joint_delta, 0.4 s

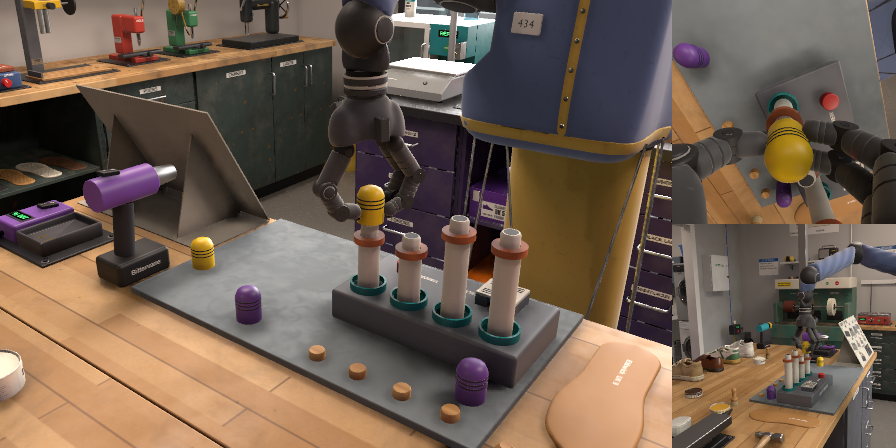R joints 112 23 -113 106 -69 17 17, 728 -30 1063, -2 4 -100, -91 42 4, 29, tips 0 -25 158, 15 26 160, -15 27 160. Torso joints 757. Base. Camera 1459 472 1428, -73 -56 -39, -61 79 0

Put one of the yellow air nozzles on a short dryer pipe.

R488498497499505487500485t500517492i500484493m500484492 B500500500
